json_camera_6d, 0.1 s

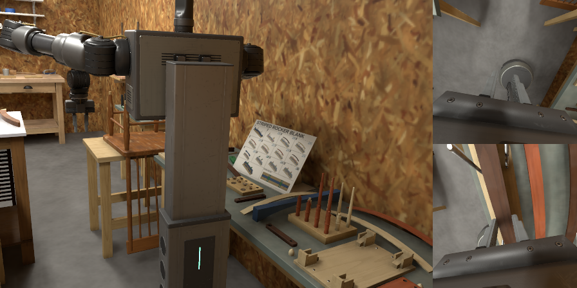R -160 18 1946, -11 92 38, 87 -9 48, 31. L -567 -62 1548, -5 96 27, 90 -7 42, 30. Base. Camera 667, 5 -96 -27
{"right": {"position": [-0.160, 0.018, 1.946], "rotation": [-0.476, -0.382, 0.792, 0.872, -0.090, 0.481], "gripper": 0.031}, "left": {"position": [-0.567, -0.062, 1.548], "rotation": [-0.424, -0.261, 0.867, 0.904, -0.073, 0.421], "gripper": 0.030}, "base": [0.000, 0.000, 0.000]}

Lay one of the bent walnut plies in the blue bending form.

{"right": {"position": [-0.159, 0.029, 1.947], "rotation": [-0.480, -0.346, 0.806, 0.872, -0.086, 0.482], "gripper": 0.022}, "left": {"position": [-0.567, -0.062, 1.548], "rotation": [-0.424, -0.263, 0.867, 0.904, -0.071, 0.421], "gripper": 0.030}, "base": [0.000, 0.000, 0.000]}
